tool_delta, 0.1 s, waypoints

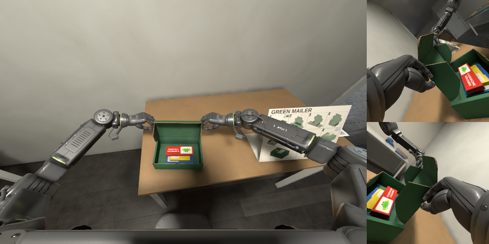R 103 475 378, -51 85 14, -82 -53 22, 6, tips 13 29 104, 17 44 103, 3 50 106, -10 51 102, -23 52 92. L -155 475 378, 51 85 14, -82 53 -22, 6, tips 12 -28 104, 17 -46 104, 3 -48 104, -11 -50 102, -23 -52 92. Base. Head 0 49. Camera 663, 0 75 66, 100 0 0

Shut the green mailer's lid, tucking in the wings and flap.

R524491508500500500503t500499500i500509502m500500500r500501500 L526508509499500499504t501501501i500494501m500497501r500499500l500499500 B500500500
